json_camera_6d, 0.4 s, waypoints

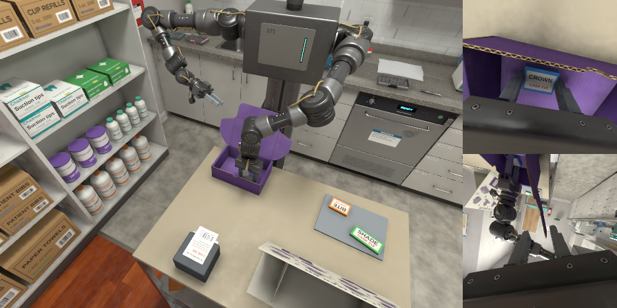R -59 -235 1134, 77 62 -16, 40 -28 87, 35. L 73 108 1108, -1 69 72, -89 -33 30, 54. Base. Camera 895, 1 -69 -72
{"right": {"position": [-0.059, -0.235, 1.134], "rotation": [-0.497, 0.734, 0.463, 0.402, -0.278, 0.873], "gripper": 0.035}, "left": {"position": [0.073, 0.108, 1.108], "rotation": [-0.451, 0.641, -0.621, -0.892, -0.334, 0.304], "gripper": 0.054}, "base": [0.000, 0.000, 0.000]}

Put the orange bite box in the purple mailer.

{"right": {"position": [-0.059, -0.235, 1.134], "rotation": [-0.497, 0.734, 0.463, 0.402, -0.278, 0.873], "gripper": 0.035}, "left": {"position": [0.072, 0.095, 1.090], "rotation": [-0.451, 0.641, -0.621, -0.892, -0.333, 0.304], "gripper": 0.064}, "base": [0.000, 0.000, 0.000]}
